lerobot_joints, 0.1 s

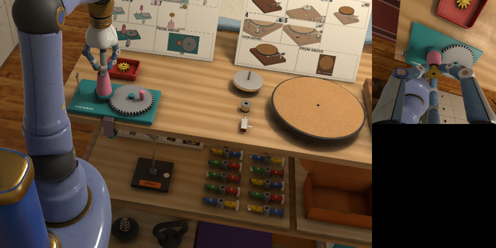R joints -16 8 -20 108 3 66 94, 419 -14 131, -1 1 -100, -15 -99 0, 23, tips 0 -19 147, 16 10 146, -18 9 147. Torso joints 446. Base. Camera -631 -345 966, 72 5 -69, 14 -99 8
{"j1.pos": -15.7, "j2.pos": 7.8, "j3.pos": -19.7, "j4.pos": 108.1, "j5.pos": 3.1, "j6.pos": 66.4, "j7.pos": 93.7, "grip.pos": 16, "thumb_x.pos": 0.0, "thumb_y.pos": -19.5, "thumb_z.pos": 146.6, "index_x.pos": 15.9, "index_y.pos": 9.9, "index_z.pos": 146.0, "middle_x.pos": -17.7, "middle_y.pos": 8.9, "middle_z.pos": 146.6, "t1.pos": 445.8, "forward.pos": 0.0, "left.pos": 0.0, "turn_left.pos": 0.0}

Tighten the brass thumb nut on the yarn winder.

{"j1.pos": -16.5, "j2.pos": 7.8, "j3.pos": -20.5, "j4.pos": 108.0, "j5.pos": 3.0, "j6.pos": 66.5, "j7.pos": 120.7, "grip.pos": 6, "thumb_x.pos": 0.0, "thumb_y.pos": -11.2, "thumb_z.pos": 143.3, "index_x.pos": 5.9, "index_y.pos": 5.0, "index_z.pos": 141.2, "middle_x.pos": -6.5, "middle_y.pos": 2.6, "middle_z.pos": 141.1, "t1.pos": 445.9, "forward.pos": 0.0, "left.pos": 0.0, "turn_left.pos": 0.0}
